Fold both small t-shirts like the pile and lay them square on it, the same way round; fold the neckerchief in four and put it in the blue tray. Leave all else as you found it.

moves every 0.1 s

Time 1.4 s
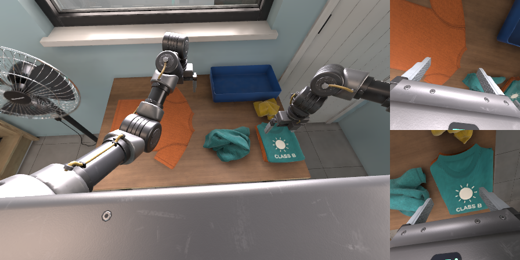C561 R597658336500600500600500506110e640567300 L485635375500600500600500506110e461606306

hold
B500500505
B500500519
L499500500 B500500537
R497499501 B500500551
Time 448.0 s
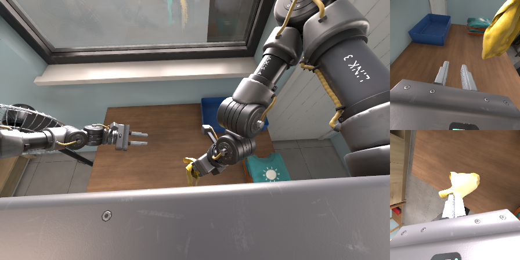C561 R503637289456590501570534563003e558539338 L444670330589544512507514401029e366585285

R512495519500497500500 L495508487499499506500
R514494522500497500500 L494509485499500508500
R515495524500497500500e546497497 L493510484498499509500
R515496524500497500500e548503496 L494510483498499508500
R515497524500497500500e545503494 L495511483499499508500
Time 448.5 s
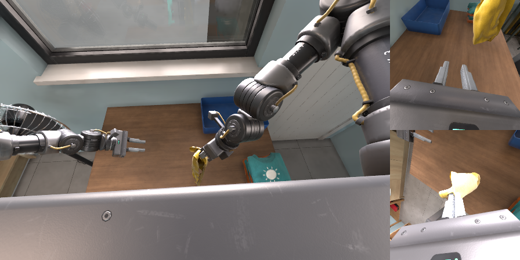C561 R509635300456590498567534567003e579537337 L441674323582555512507512401029e363582282

R515497524500497500500e541504492 L495510484499499508500
R515499525500497500500 L495511483498499509500
R515499525500497500500e533503491 L496509484498499509500
R514500524500497500500e531507491 L497510484499500508500
R515502524500497500500 L498511483499500508500
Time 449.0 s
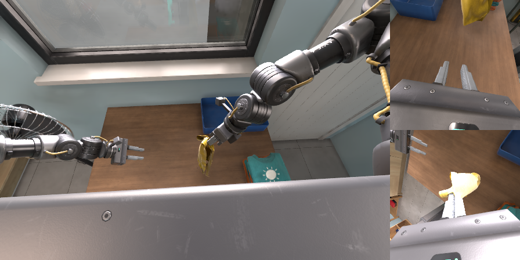C561 R517635313456590496563534570003e598539333 L439680315573567512507511401029e361581280

R515503524500497500500 L498511483499499509500
R515503524500497500500 L498510484498499509500
R514504524500496500500 L497510484498499508500
R514504524500497500500 L498510484499499508500
R513505521500497500500 L499509485499499507500
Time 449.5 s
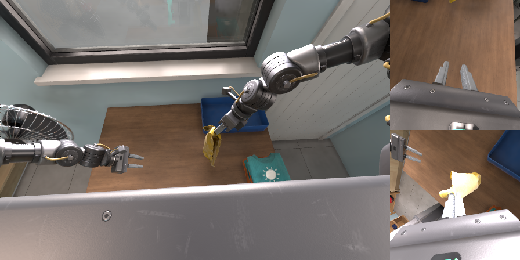C561 R524636325456590493558534574003e607540329 L438685306563577511507510401029e361582279

R511504517 L500508488499499506500
R508503512500498500500 L500505491499500505500
R505502508 L500503494499500503500
hold
hold
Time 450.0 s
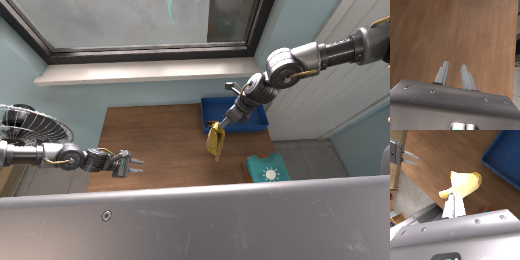C561 R528638331457590492556534575003e609541328 L438688302557581511507508401029e361582279

hold
hold
hold
R500500500
hold
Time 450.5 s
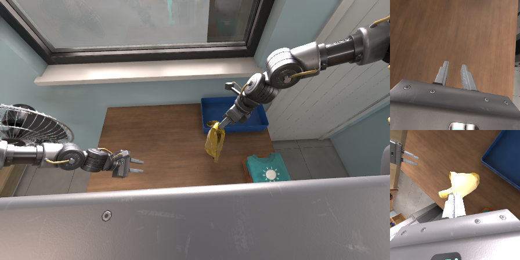C561 R528638331457590492556534575003e609541328 L438688302557581511507508401029e361582279

hold
hold
hold
hold
hold
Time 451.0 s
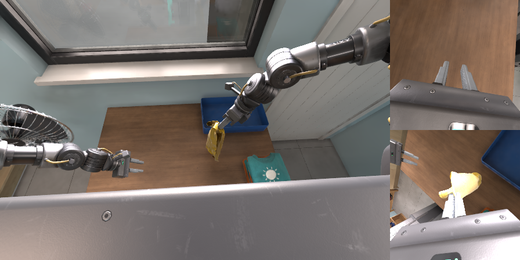C561 R528638331457590492556534575003e609541328 L438688302557581511507508401029e361582279

hold
hold
hold
hold
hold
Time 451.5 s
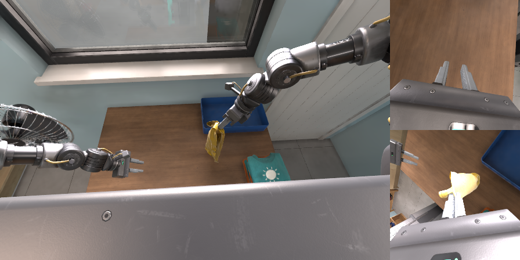C561 R528638331457590492556534575003e609541328 L438688302557581511507508401029e361582279

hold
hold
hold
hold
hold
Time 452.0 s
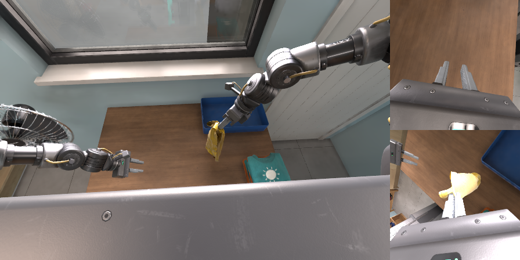C561 R528638331457590492556534575003e609541328 L438688302557581511507508401029e361582279

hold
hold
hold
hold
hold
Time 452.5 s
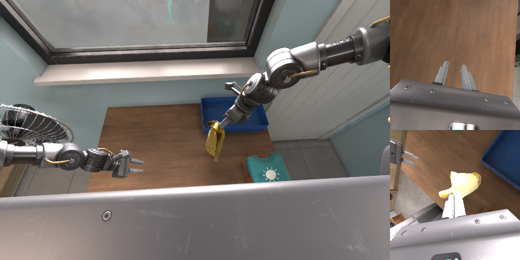C561 R528638331457590492556534575003e609541328 L438688302557581511507508401029e361582279

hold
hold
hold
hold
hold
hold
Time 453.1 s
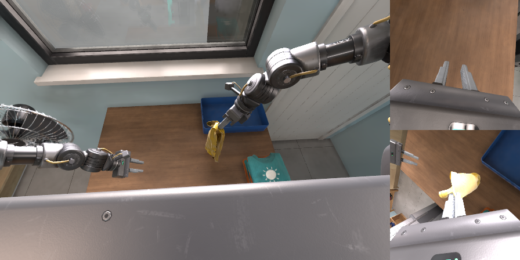C561 R528638331457590492556534575003e609541328 L438688302557581511507508401029e361582279

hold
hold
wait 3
R499501499
R496503498
R493506497
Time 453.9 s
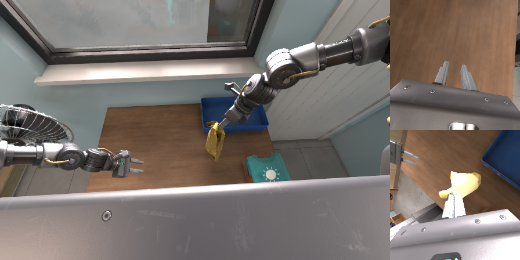C561 R527638330457590492556534576003e609542329 L438688302557581511507508401029e361582279

R489509497500500501500
R485512495
R482515493500500502500e485513507
R479519491500500502500
R476522490500499502500
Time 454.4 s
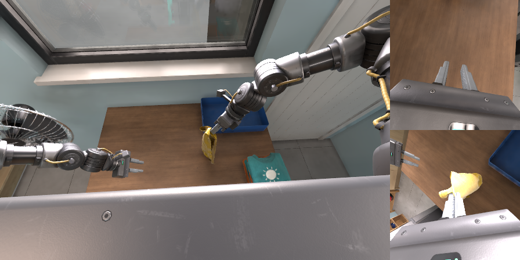C561 R519645327455589491555535575003e602548332 L438687302557581511507508401029e361582279

R475523490500499503500 L500500500
R474523490
R475524490500500503500
R475524490
R475524490500500502500e478525502
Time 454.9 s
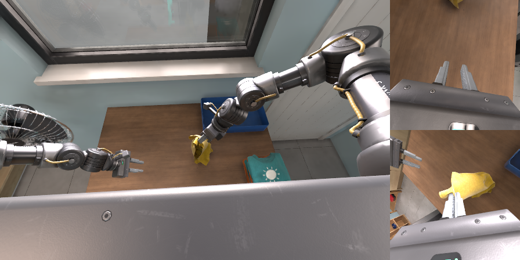C561 R506657322451587491553538576003e592561334 L438687302557581511507508401029e361582279

R475524490499500502500e477524501
R475525490499500503500e478525499
R476525490500500503500
R476525491
R476525491500500502500
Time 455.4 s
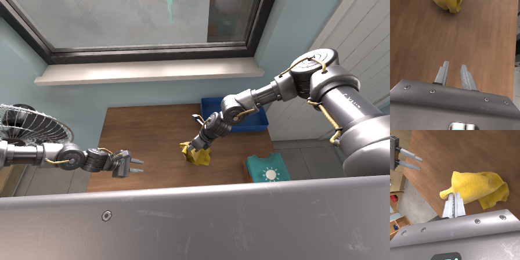C561 R494670317448585490551540576003e580574333 L438688302557581511507508401029e361583279

R475525490500499503500
R476525490
R476525491500500502500
R476525491499500502500e476523491
R476525491499500503500e477523490
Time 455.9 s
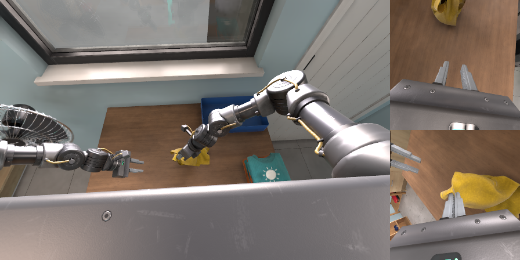C561 R481683313445583489549543576003e569588329 L438688302557581511507508401029e361583279

R476525491e476522489
R476525490500500502500
R476525490500500502500e480527482 L500500500
R476525491500500502500e483530479
R477524491500500502500
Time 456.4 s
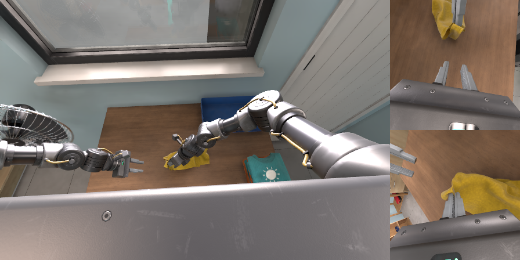C561 R469696308442581488547545576003e558601321 L438688302557581511507508401029e361582279

R479522492500500502500
R482520492500500502500
R485516494
R489512495500500501500
R493508497
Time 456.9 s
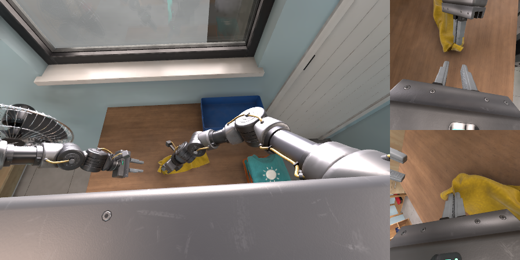C561 R460705305440579487546547576003e549609313 L438688302557581511507508401029e361582279

R496505498
R498502499
hold
R500500500
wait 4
R500500500500500501510
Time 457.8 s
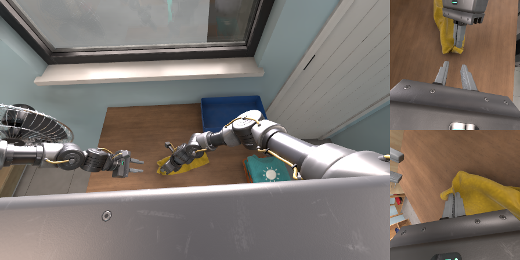C561 R459707304440579487545547576003e548610312 L438688302557581511507508401029e361582279

R500500500500500501505
R500500500500500500507
hold
hold
hold
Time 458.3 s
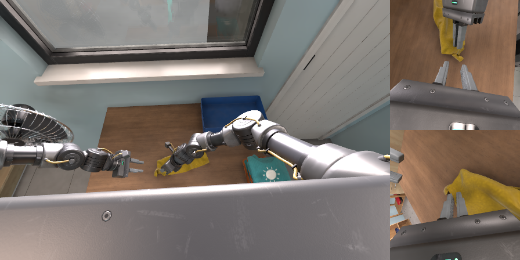C561 R459707304440579487545547576009e548610312 L438688302557581511507508401029e361582279

R500499500500500500507
hold
hold
hold
R501500500500500500505
R501499500
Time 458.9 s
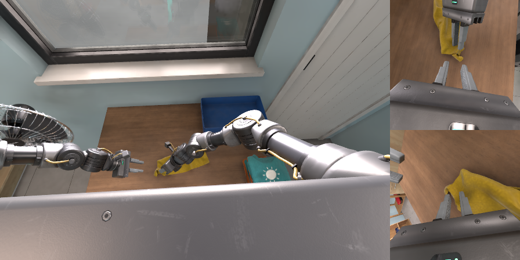C561 R459707304440579487545547576021e548610312 L438688302557581511507508401029e361582279

R503493500500500500503
R507485501
R513480503501499500503e516485517
R517477504502496499500
R522477505504493497500
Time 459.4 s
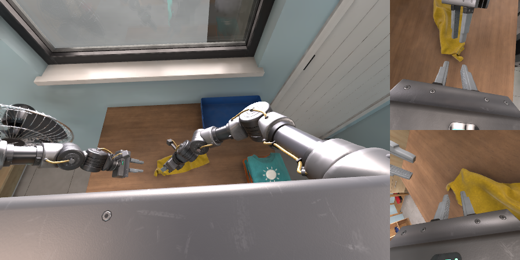C561 R463699305440579488544545577027e554604318 L438687302557581511507508401029e361582279

R527477505507490495500
R533479506508489493503
R538481508508488493500
R540486509509487493500e522477514
R542492509509487493500e522481510
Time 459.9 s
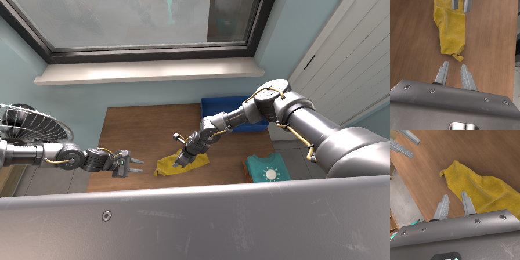C561 R480689309451587489532530590030e564591327 L438687302557581511507508401029e361582279

R544495509509486493500e523485507
R546497510509486492500e526488505
R545498510510486492500
R543499509510487492500e524492502
R540501508508488493500e524496499
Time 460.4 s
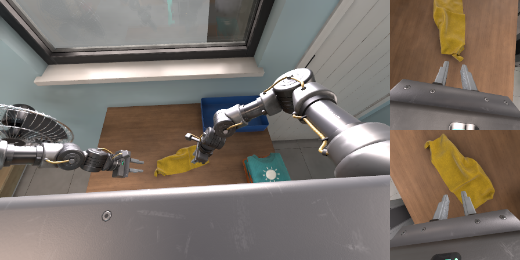C561 R502688314465593494512510599030e576585330 L438688302557581511507508401029e361582279

R537505507507490494500e522497498
R534508507506491495500e519499497
R529510506505492496500e518504495
R524511504504494497500e516508493
R518510504504495497500
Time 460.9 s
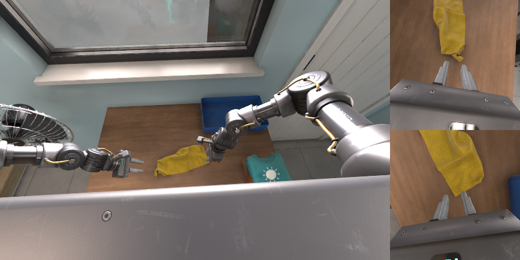C561 R518691317473596499497500600030e586586328 L438688302557581511507508401029e361582279

R512507503503496498500
R508505501502497498500
R504503500
hold
hold
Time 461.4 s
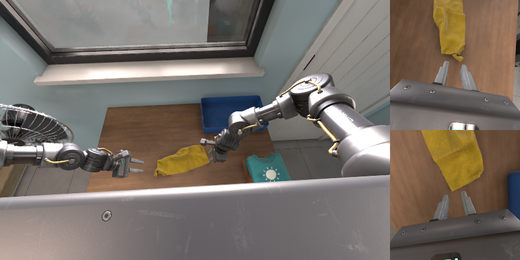C561 R522694318476597501493497600030e587587327 L438688302557581511507508401029e361582279

hold
R499503501500500499500
R498506501500500497500
R495511501500501495500
R494514501500501493497
R493516501500501491500
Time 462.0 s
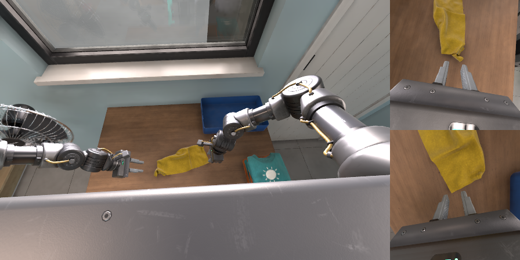C561 R520698318482598501493498600030e581589327 L438688302557581511507508401029e361582279

R494517501500500491500
R494518501500500492500
R495518501500500492500e478518491
R496517501500500493500
R498517500500500495500
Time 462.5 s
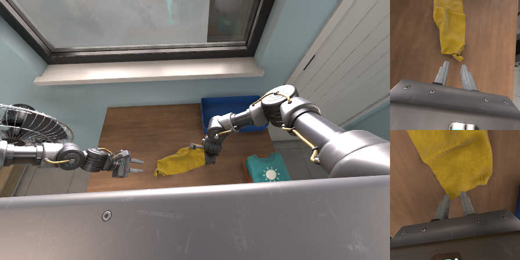C561 R518707319496600501493499600027e568597324 L438688302557581511507508401029e361582279

R499513500
R500510500
hold
hold
hold
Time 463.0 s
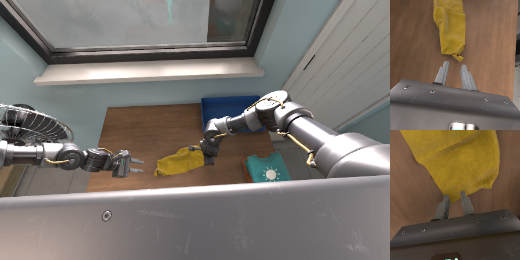C561 R517711319497600501493499600027e565600322 L438688302557581511507508401029e361582279

hold
R500501500
R500502500
R500503500
R500502500
R500502500
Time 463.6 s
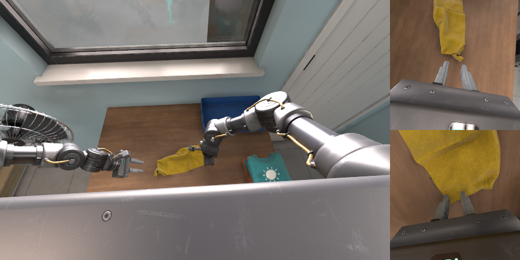C561 R517712319497600501493499600027e565600322 L438688302557581511507508401029e361582279

R500502500500500499496
R500503500
hold
hold
R500502500500500501496
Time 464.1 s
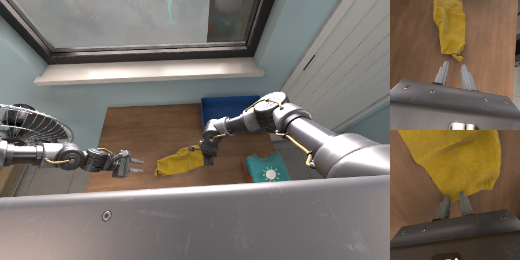C561 R518712319499600501493499600023e564600322 L438688302557581511507509401029e361582280

hold
R500502500501500500496
hold
R500503500500500500496
hold
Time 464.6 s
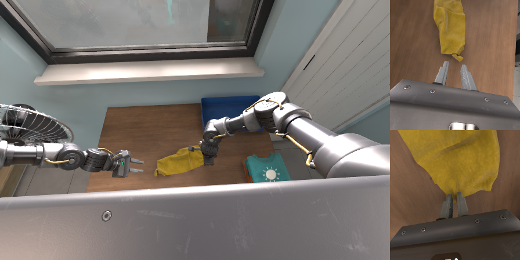C561 R517712319498600501493499600012e564600322 L438688302557581511507508401029e361582280

R501502500500500501497
hold
R501502500501500500497
hold
R500503500500500500500
